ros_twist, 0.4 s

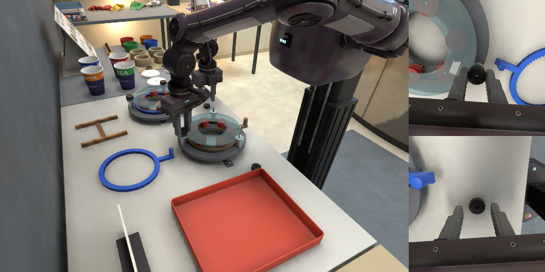R 314 -225 40, 0 -1 -100, -100 0 0, 42. L 502 -5 84, 0 0 -100, 94 33 0, 27. Base. Camera 718 587 519, -35 -73 -59, -90 43 1

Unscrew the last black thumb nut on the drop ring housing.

right_twist: {linear: {x: 0.000, y: 0.000, z: 0.000}, angular: {x: 0.00, y: 0.00, z: 0.00}}
right_gripper: {position: 0.042}
left_twist: {linear: {x: 0.000, y: 0.000, z: 0.001}, angular: {x: 0.00, y: 0.00, z: 2.10}}
left_gripper: {position: 0.009}
cmd_vel: {linear: {x: 0.000, y: 0.000}, angular: {z: 0.000}}
